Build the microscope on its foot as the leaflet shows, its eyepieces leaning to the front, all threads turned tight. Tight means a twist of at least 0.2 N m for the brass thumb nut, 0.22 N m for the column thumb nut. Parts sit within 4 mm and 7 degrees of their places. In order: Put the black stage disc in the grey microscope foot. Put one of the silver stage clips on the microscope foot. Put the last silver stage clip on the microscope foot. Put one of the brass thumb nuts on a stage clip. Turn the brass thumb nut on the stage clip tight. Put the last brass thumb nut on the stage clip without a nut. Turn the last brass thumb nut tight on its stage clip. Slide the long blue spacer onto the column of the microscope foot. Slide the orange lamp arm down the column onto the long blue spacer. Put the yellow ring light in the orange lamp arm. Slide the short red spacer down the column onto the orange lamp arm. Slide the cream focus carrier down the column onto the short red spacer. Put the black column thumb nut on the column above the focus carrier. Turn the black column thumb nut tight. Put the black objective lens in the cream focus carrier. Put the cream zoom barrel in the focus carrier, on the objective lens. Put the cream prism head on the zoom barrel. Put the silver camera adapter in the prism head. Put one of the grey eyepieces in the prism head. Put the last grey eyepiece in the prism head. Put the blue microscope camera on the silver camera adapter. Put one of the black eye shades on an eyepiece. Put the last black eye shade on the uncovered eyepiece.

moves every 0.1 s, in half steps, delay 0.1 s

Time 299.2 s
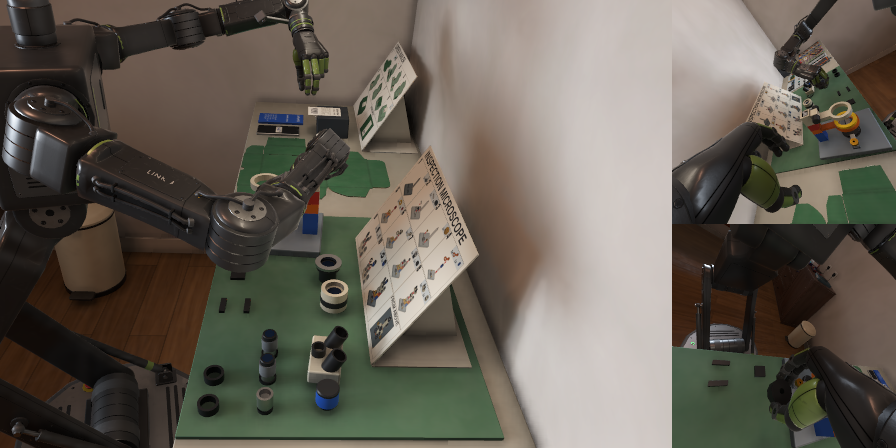C533 R481652492499600499416500555030t515524624i524569625m506569625r490542556l478542551e475606414 L488619592507598483463518591051t515486624i524420625m506420625r490459566l479461559e409589602

R538444603500518498500e520470601
R536446603500518500500e511468603
R536446603500518500500e504460608
R536450601500518498500
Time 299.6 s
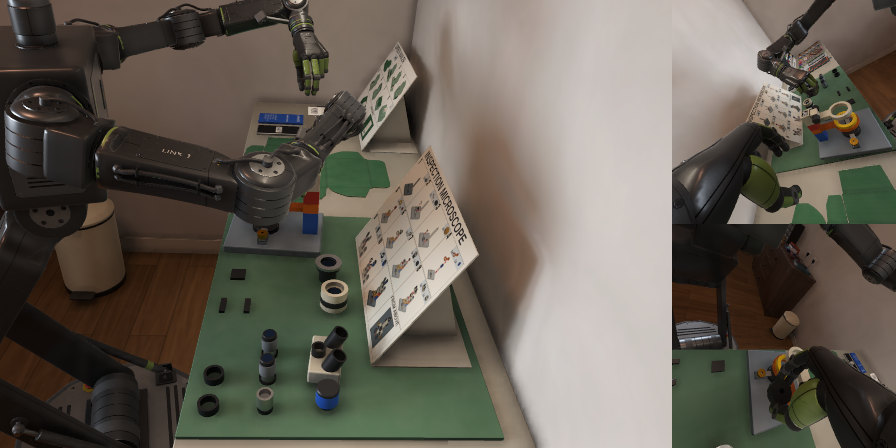C533 R489641512499600499423500564030t515524624i524569625m506569625r490542556l478542551e478598436 L488619592507598483463518591051t515486624i524420625m506420625r490459566l479461559e409589602

R536458594502518499500
R527478576502514499500
R516506545500508498500
R508518518500504498500
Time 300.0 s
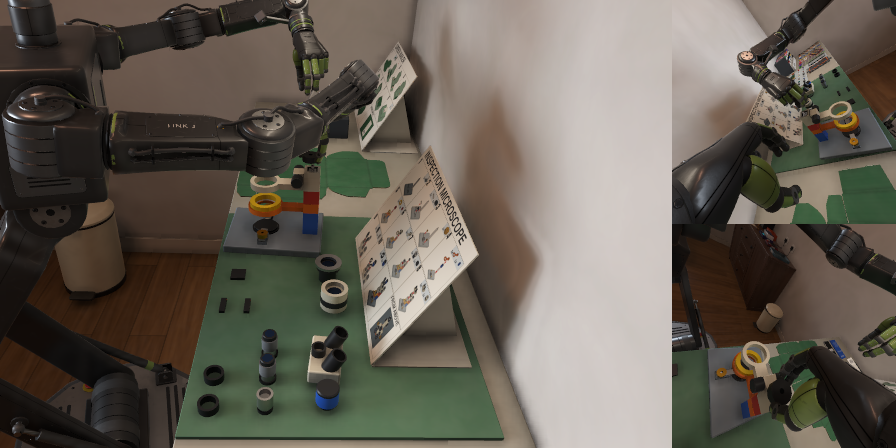C533 R496635532498600499431500573030t515524624i524569625m506569625r490542556l478542551e475594455 L488619592507598483463518591051t515486624i524420625m506420625r490459566l479461559e409589602

R503510503
hold
hold
hold
